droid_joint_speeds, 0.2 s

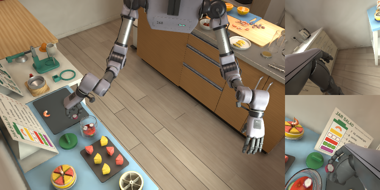R joints 23 11 81 -21 -83 55, 566 -440 145, 1 -1 -100, 51 -86 1, 12, tips 14 27 124, 22 64 125, 5 44 63, -12 42 56, -27 39 52. L joints 23 24 89 24 -75 0, 593 425 175, 0 0 -100, -100 0 0, 96, tips 15 12 123, 26 -105 124, 5 -106 125, -16 -106 122, -40 -102 103. Torso joints 693. Base. Camera 1335 -2 1144, -70 -8 -71, -15 99 4

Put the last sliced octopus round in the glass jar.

[0.01, -0.53, 0.07, -0.52, -0.12, 0.07, 1.00, 0.000, 0.000, 0.000, 0.000, 0.000, 0.000, 0.000, 0.000, 0.000, 0.000, 0.000, 0.000, 0.000, 0.000, 0.000, 0.00, -0.01, 0.00, 0.00, 0.00, 0.00, 0.00, 0.000, 0.000, 0.000, 0.000, 0.000, 0.000, 0.000, 0.000, 0.000, 0.000, 0.000, 0.000, 0.000, 0.000, 0.000, 0.000, 0.000, 0.000, 0.00]
